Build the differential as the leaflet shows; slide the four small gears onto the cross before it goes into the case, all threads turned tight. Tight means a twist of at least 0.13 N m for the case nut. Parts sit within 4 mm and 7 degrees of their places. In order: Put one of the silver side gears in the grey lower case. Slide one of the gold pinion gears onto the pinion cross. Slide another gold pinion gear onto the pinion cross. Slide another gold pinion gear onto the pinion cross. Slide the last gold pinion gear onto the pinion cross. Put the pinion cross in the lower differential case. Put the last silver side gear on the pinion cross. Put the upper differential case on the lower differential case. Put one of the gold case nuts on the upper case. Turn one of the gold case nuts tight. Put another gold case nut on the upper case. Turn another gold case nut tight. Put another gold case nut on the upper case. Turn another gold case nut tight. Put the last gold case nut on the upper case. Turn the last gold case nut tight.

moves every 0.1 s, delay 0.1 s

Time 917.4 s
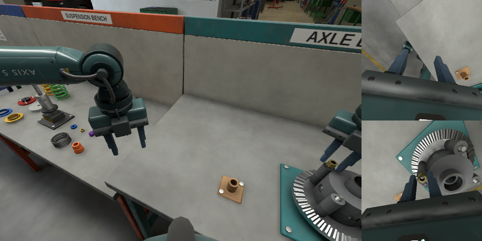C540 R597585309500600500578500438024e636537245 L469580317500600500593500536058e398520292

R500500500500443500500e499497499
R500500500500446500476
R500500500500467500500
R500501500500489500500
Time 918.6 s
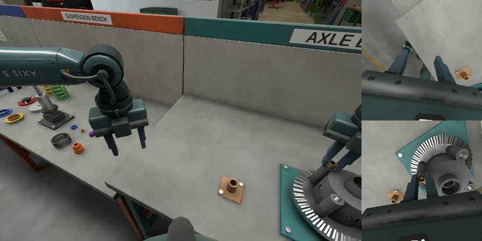C540 R597586309500600500558500418016e636537245 L469580317500600500593500536058e398520292

R499500500500556500500
R499500501500556500500
R499500501500558500500e500496500 Le500500499
R499500501500558500500
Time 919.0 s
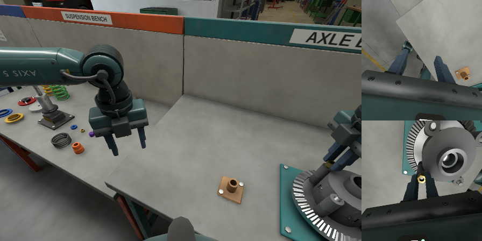C540 R597585309500600500476500403016e636536245 L469580317500600500593500536058e398519292

R499500501500559500500
R499500501500558500500
R499500502501556500500
R499500502501557500500
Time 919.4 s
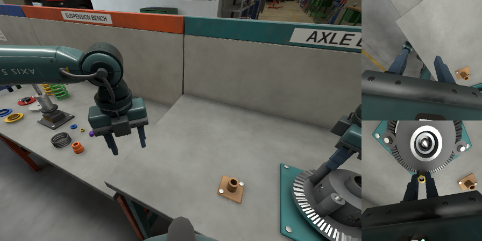C540 R597585309500600500410500457016e636536245 L469579317500600500593500536058e398519292

R499500502500557500500
R499500502500558500500
R500500502501557500500
R500500502501558500500
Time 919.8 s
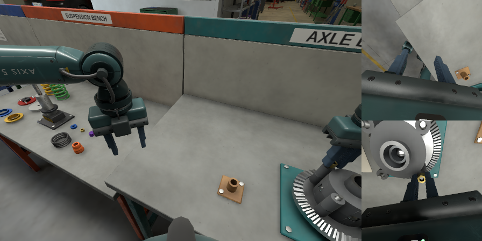C540 R597585309500600499409500542016e636536245 L469579317500600500593500536058e398519292

R500500502500557500500e499497500
R500500502500556499500
R500500502500557499500
R500500501500558500500
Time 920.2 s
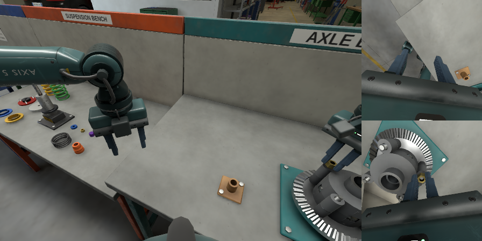C540 R597586309500600499474501596016e636536246 L469580317500600500593500536058e398519292

R500500501501557500500
R500500501500553500500
R500500501500533500500
hold
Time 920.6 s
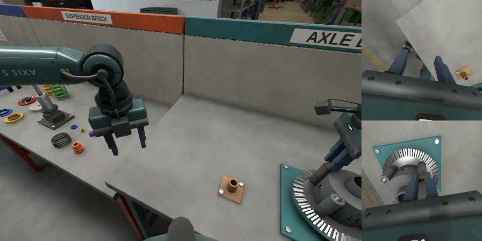C540 R597586309500600500543500590016e636537245 L469580317500600500593500536058e398519292

R500500501500502500500
hold
hold
R500500501500499500510
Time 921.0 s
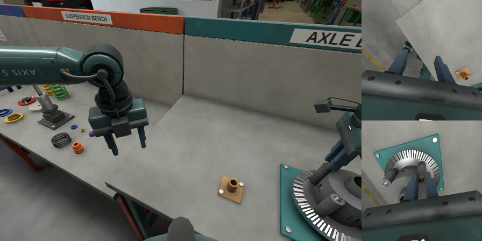C540 R597586309500600500545501589016e636537246 L469580317500600500593500536058e398519292

R500500501500499500508
hold
hold
R500500499500496500500
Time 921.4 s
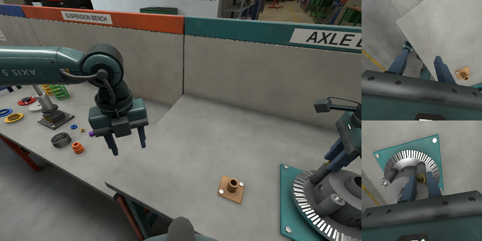C540 R597586309500600500544500590024e636536246 L469580317500600500593500536058e398519292

R500500499500476500500
R501500500500454500500
R501500500500446500500
R500500500500443500500
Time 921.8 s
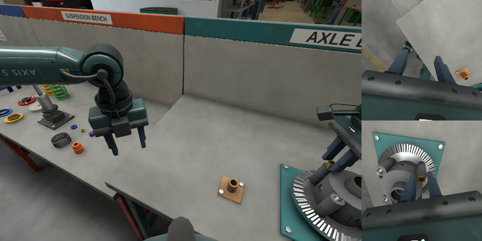C540 R597586309500600499488500599024e636537246 L469580317500600500593500536058e398519292

R500500500500443500500
R500500500501443500500
R500500500501443500500
R500500500500443500500
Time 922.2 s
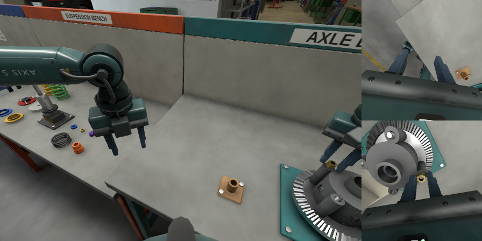C540 R597586309500600500417500555024e636537245 L469580317500600500593500536058e398519292

R500500500500443500500
R500500500500443500500
R500500500500443500500e499497499
R500500500500444500500
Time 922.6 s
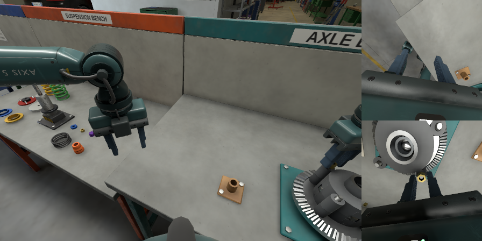C540 R597586309500600500404500471024e636537245 L469580317500600500593500536058e398519292

R500500500501444500500
R500501500500442500500
R500500500500443500500
R500500500500443500500
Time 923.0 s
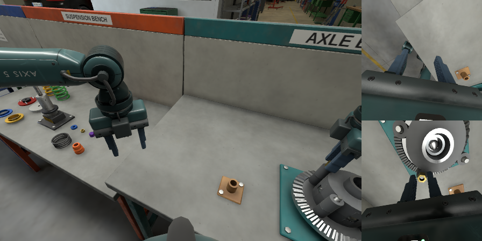C540 R597586309500600500461500408024e636538245 L469581317500600500593500536058e398520292

R500500500500444500500
R500500500500443500500
R500500500500443500500
R500500500500442500500
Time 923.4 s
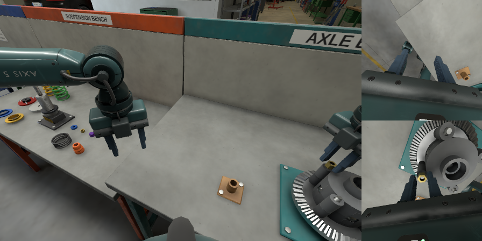C540 R597586309500600500545500411024e636538245 L469580317500600500593500536058e398519292

R500500500500443500500
R500500500500443500500e500497500 Le500500499
R500500500500444500500
R500499501500448500476
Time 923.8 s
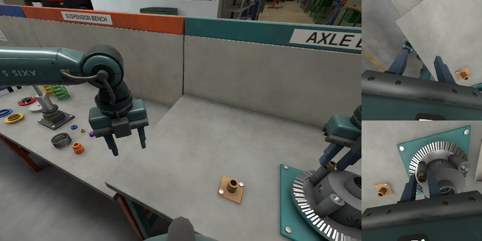C540 R597586309500600500594500466024e636537245 L469580317500600500593500536058e398519292

R500500500500466500500
R500500500
hold
R500500500500504500500
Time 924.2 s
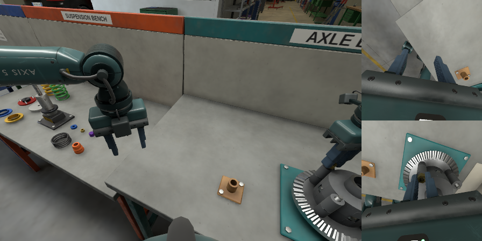C540 R597586309500600500600500506016e636537245 L469580317500600500593500536058e398519292

R500500500500524500500
R500500500500546500500
R499500500500555500500
R499500500500556500500
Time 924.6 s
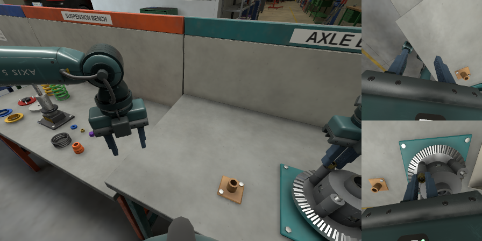C540 R597586309500600500587500451016e636537245 L469580317500600500593500536058e398519292

R499500500500558500500
R499500500500557500500
R499500500500557500500
R498500500500557500500e500497500 Le500501500
